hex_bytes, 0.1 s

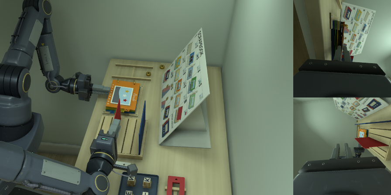R -80 750 720, 21 0 98, 0 100 0, 15. L -151 929 1096, 99 7 -10, 7 -100 -1, 7. Base. Camera 966, 1 66 75, 100 -2 0

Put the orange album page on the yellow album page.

800800800800800800DC27E28087CC800800800EC7800800800
